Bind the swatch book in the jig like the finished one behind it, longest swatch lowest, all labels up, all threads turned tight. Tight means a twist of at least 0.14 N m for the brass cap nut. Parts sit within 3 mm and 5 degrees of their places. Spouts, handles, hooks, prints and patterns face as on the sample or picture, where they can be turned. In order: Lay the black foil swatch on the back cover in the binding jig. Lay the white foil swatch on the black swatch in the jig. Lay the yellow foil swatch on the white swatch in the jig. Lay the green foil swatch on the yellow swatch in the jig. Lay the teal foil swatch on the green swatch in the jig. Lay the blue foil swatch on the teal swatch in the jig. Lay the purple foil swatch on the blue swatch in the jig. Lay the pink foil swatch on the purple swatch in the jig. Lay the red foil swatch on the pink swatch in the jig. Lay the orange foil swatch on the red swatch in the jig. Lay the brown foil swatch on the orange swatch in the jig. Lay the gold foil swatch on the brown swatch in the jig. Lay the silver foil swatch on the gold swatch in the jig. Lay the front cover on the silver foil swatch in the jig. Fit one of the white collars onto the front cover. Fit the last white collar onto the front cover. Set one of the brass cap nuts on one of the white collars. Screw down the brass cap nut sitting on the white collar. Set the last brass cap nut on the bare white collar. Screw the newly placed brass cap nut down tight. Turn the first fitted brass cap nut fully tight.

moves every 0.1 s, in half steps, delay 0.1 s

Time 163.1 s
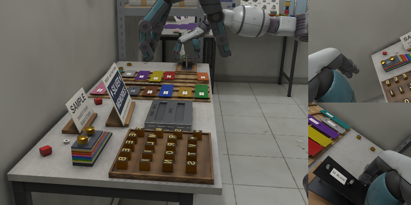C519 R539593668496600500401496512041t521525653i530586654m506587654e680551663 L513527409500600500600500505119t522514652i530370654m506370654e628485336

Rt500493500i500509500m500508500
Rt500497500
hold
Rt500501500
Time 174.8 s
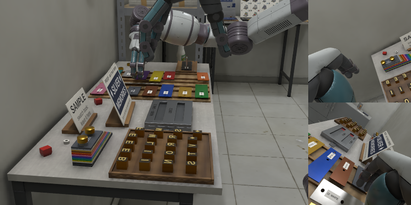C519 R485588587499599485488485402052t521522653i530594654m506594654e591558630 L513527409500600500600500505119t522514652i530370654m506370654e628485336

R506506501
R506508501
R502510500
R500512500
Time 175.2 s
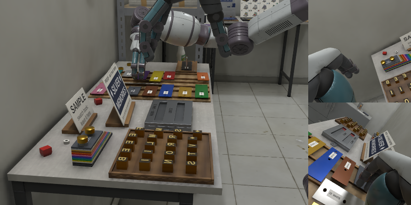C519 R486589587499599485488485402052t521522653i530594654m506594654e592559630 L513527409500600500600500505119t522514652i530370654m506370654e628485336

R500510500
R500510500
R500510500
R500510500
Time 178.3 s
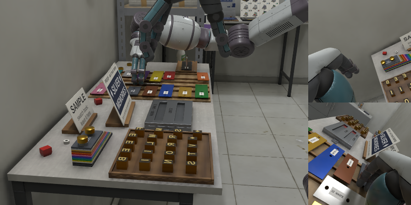C519 R485594585499599485488485402052t521521653i530594654m506594654e593561629 L513527409500600500600500505119t522514652i530370654m506370654e628485336

R501504506
R500506500
R499506496
R498506492
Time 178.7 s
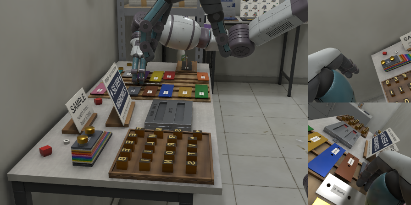C519 R486595587499599485488485402051t521523653i530594654m506594654e593561629 L513527409500600500600500505119t522514652i530370654m506370654e628485336

R498506490t501499500
R498506490
R500506490
R500506492
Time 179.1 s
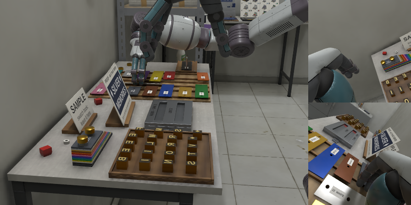C519 R485595586499599486488486402054t521520653i530594654m506594654e593561629 L513527409500600500600500505119t522514652i530370654m506370654e628485336

Rt501503500
hold
hold
R499496496t500504500
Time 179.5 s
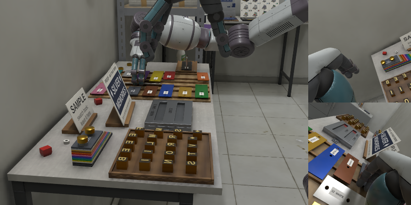C519 R485595585499599486488486402054t521520653i530594654m506594654e593561628 L513527409500600500600500505119t522514652i530370654m506370654e628485336

R500484498500500500500
R501472506506500501500t500501500
R504468517515500501500t500499500
R508474533523502501500
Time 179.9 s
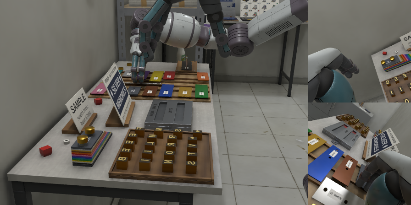C519 R486591586499599489488489401051t522523653i530594654m506594654e592560629 L513527409500600500600500505119t522514652i530370654m506370654e628485336

R509484547531504501500
R511492553533502500500
R510494549531502501500
R508498543521502501500
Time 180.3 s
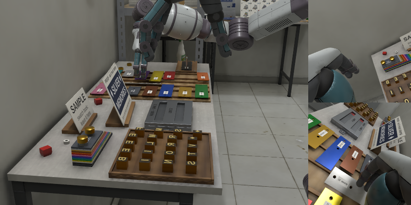C519 R488588596498599511487511401052t521522653i530594654m506594654e593554634 L513527409500600500600500505119t522514652i530370654m506370654e628485336

R507502535510500500500
R504510526
R503514514
R501518504
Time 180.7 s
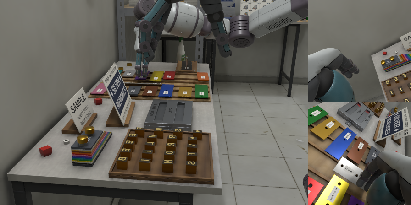C519 R489589603498598518486518403052t521522653i530594654m506594654e595552638 L513527409500600500600500505119t522514652i530370654m506370654e628485336

R500520500
R500518498
R500516498
R498512500
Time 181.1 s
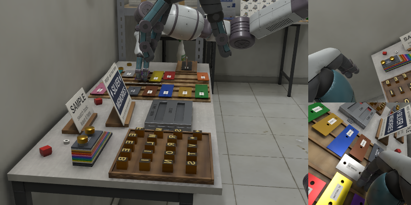C519 R489593604498598518486518403052t521522653i530594654m506594654e596553637 L513527409500600500600500505119t522514652i530370654m506370654e628485336

R500510500
R500504498
R501502494
R500500492
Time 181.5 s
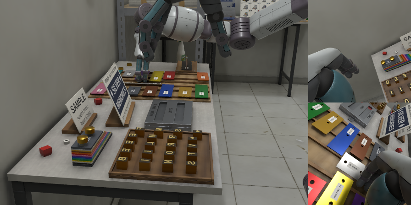C519 R489594603498598518486518403052t521522653i530594654m506594654e596554637 L513527409500600500600500505119t522514652i530370654m506370654e628485336

R498500492
R499500494
R499500496
hold
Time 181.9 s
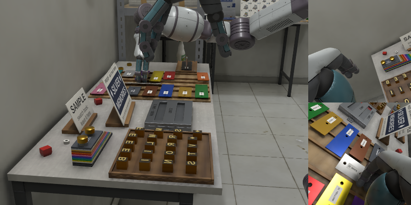C519 R489594602498598518486518403052t521522653i530594654m506594654e595554636 L513527409500600500600500505119t522514652i530370654m506370654e628485336

R500502498
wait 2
R500500498
R499500496
R499500494
R501500494i500502501
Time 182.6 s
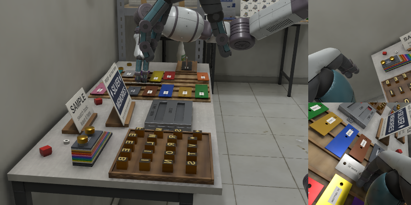C519 R489594601498598518486518403051t521522653i530593654m506594654e595555636 L513527409500600500600500505119t522514652i530370654m506370654e628485336

hold
hold
hold
R500500500
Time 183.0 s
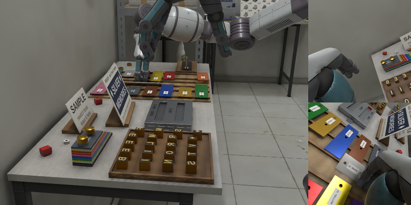C519 R489594600498598518486518403052t521522653i530594655m506594654e595555636 L513527409500600500600500505119t522514652i530370654m506370654e628485336

R500498500
R500496500i500501499
R499492502
R499492502
R500492502i500499500
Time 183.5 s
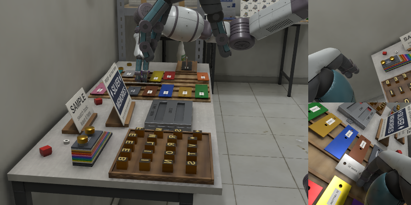C519 R489593600498598518486518403052t521522653i530595654m506594654e595554636 L513527409500600500600500505119t522514652i530370654m506370654e628485336

R500490500
R500486500
R500484498
R498482492496500501500
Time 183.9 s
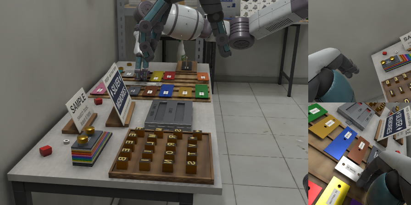C519 R489591601498598518486518403052t521522653i530594654m506594654e595554636 L513527409500600500600500505119t522514652i530370654m506370654e628485336

R494488477489498498500
R491500461483498498500
R486508450479498497500
R486508450479498499500e486512477
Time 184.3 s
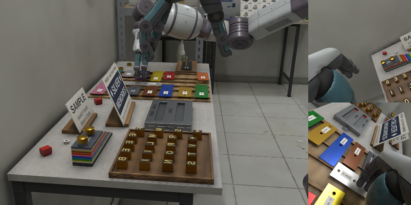C519 R487589596498599511487511401051t521522653i530594654m506594654e593554634 L513527409500600500600500505119t522514652i530370654m506370654e628485336

R488506458485498499500
R492504469492498500500
R496502483
R499502494498500500500
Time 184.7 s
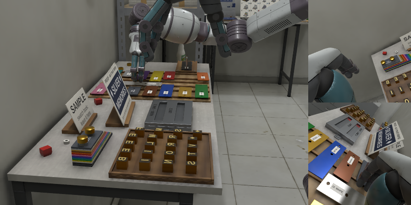C519 R485590586499600500489500401051t521522653i530594654m506594654e590556630 L513527409500600500600500505119t522514652i530370654m506370654e628485336

hold
hold
R502506501500502500500
R506514499500504500500
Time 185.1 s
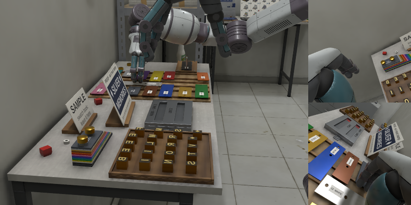C519 R485591585499600499489499401051t521522653i530594654m506594654e590557629 L513527409500600500600500505119t522514652i530370654m506370654e628485336

R506522499
R502524500
R500524500
R498518500
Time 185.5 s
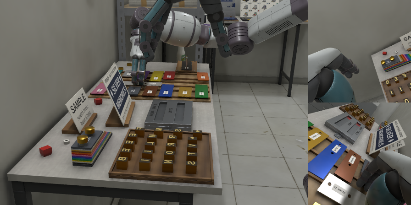C519 R486594585499600499487499401051t521522653i530594654m506594654e592559629 L513527409500600500600500505119t522514652i530370654m506370654e628484336

R500510500
hold
hold
Rt500501500i500499500m500499500
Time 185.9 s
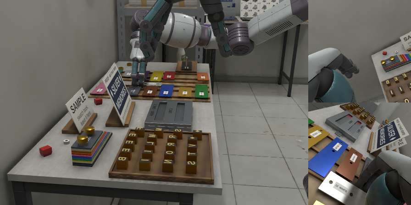C519 R486596585499600500487500401051t521522653i530594654m506594654e592559629 L513527409500600500600500505119t522514652i530370654m506370654e628484336

Rt500505500i500495500m500495500
Rt500508500i500492500m500492500
Rt500511500i500490500m500490500
Rt501500500i500501500m500497500
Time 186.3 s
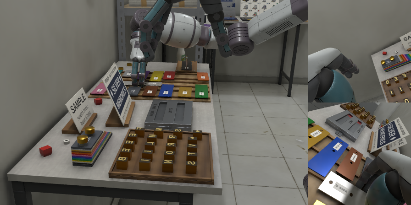C519 R486596586499600500487500401045t521523653i530589655m506589655e592559629 L513527409500600500600500505119t522514652i530370654m506370654e628484336

Rt500503500i500501500m500501500
Rt500503499m500502499
R498506500t500505499i500497499m500500499
R498504500i500497500
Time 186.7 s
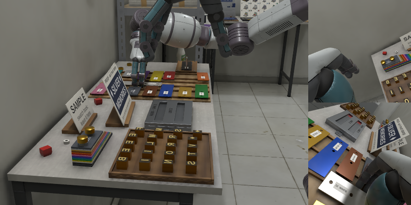C519 R486596585499600500487500401046t521523653i530589655m506589654e592559629 L513527409500600500600500505119t522514652i530370654m506370654e628485336

R500502500m500498500
Ri500498500
R500494500
R500484500
R500468500
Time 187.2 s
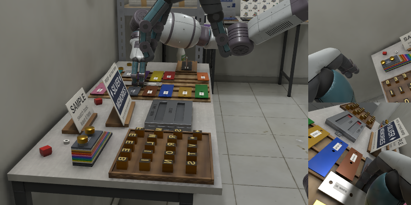C519 R486596585499600500487499401045t521524653i530589655m506589655e592559629 L513527409500600500600500505119t522514652i530370654m506370654e628485336

R502456500
R503444503
R506440507
R510438516
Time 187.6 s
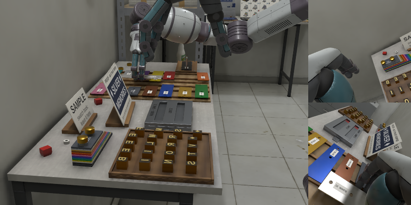C519 R486587586499600499487499401045t521524653i530589655m506589655e591556631 L513527409500600500600500505119t522514652i530370654m506370654e628484336

R516444523500502498500
R522450532500512498500
R526456537500524500500
R530464546498532500500
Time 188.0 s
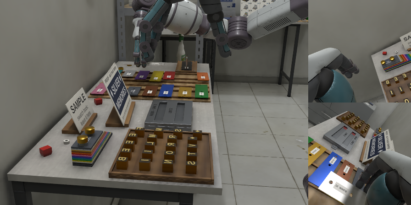C519 R489575590500600499483499401045t521524653i530589655m506589655e592553635 L513527409500600500600500505119t522514652i530370654m506370654e628484336

R533472550498536499500
R533482552498538499500
R533488552500536500500e567498547
R534494554500536500500
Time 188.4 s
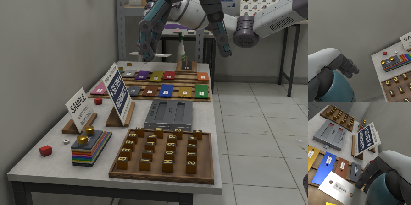C519 R495568600500600499459499409045t521524653i530589655m506589655e604553644 L513527409500600500600500505119t522514652i530370654m506370654e628484336

R534494555498536500500
R536500555498536500500
R536502555500536500500
R536502553500536500500
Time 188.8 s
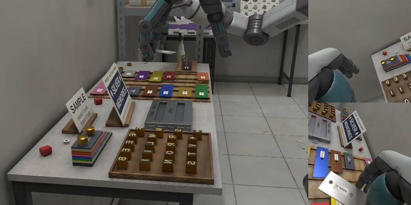C519 R503567612499600499436499423045t521524653i530589655m506589655e619553653 L513527409500600500600500505119t522514652i530370654m506370654e628484336

R534500554500536500500
R534500555500538500500
R536502555498538500500
R536502553498536500500
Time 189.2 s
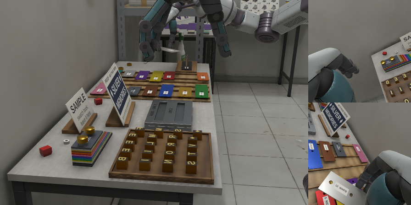C519 R510567623499600500417499444045t521524653i530589655m506589655e634551660 L513527409500600500600500505119t522514652i530370654m506370654e628484336

R536502553500536500500
R534500554500536500500
R534502554500536500500
R536502553500536500500
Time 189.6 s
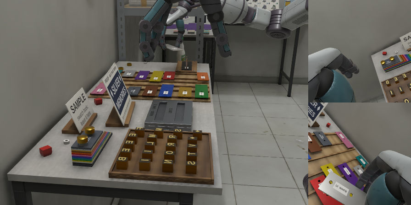C519 R518568635498600499405498468045t521524653i530589655m506589655e648547665 L513527409500600500600500505119t522514652i530370654m506370654e628484336

R536502555500536500500
R536500555500536498500
R534502554500536498500
R534502554500530500500
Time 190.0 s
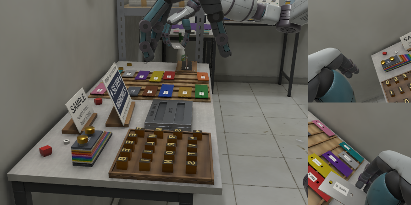C519 R525568647499600500400499495045t521524653i530589655m506589655e660541669 L513527409500600500600500505119t522514652i530370654m506370654e628484336

R534502554502522500500
R533500550
R529500542
R521500534500500500500
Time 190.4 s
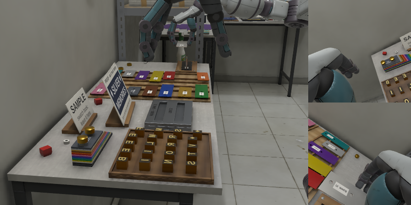C519 R532568658499600500401499511045t521524653i530589655m506589655e670535671 L513527409500600500600500505119t522514652i530370654m506370654e628484336

R514502523
R507502511
hold
R500500500
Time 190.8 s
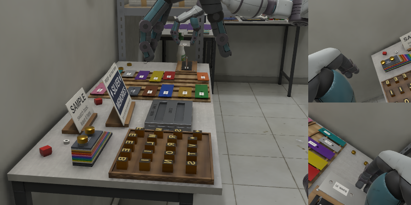C519 R536568663498600500401498511045t521524653i530589655m506589655e674534671 L513527409500600500600500505119t522514652i530370654m506370654e628484336

hold
R502504500502502500500
R506518499505502497500
R510534498507502494500
R510540498
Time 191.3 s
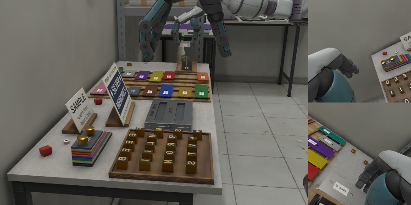C519 R536569663499600502401499512045t521524653i530589655m506589655e674534671 L513527409500600500600500505119t522514652i530370654m506370654e628485336

R508540498
R506532499
R504526499
R500516500
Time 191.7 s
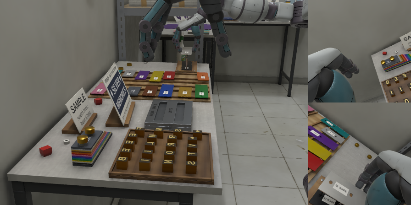C519 R538578663501600504401501513045t521524653i530589655m506589655e676537670 L513527409500600500600500505119t522514652i530370654m506370654e628485336

R500512500
hold
hold
R500500500
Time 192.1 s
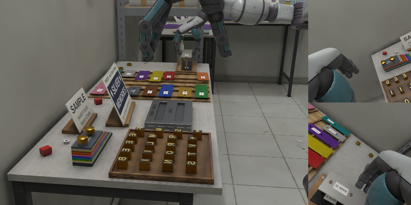C519 R538580663501600504401501513045t521524653i530589655m506589655e676538670 L513527409500600500600500505119t522514652i530370654m506370654e628485336

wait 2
R502500500
hold
R502502500
R502506500
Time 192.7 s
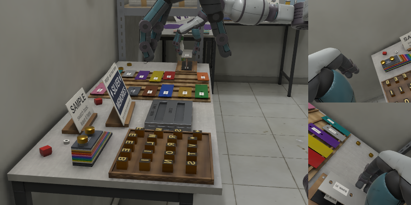C519 R539580663501600504401501513045t521524653i530589655m506589655e676538670 L513527409500600500600500505119t522514652i530370654m506370654e628485336

R500508500
R500508500
hold
R500502500
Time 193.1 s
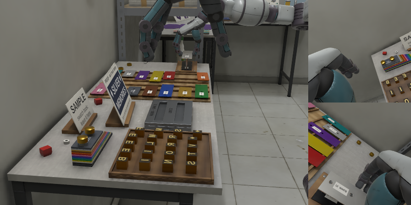C519 R539582663501600504401501513045t521524653i530589655m506589655e677539669 L513527409500600500600500505119t522514652i530370654m506370654e628485336

hold
hold
R500514500
R500528500
R500538500
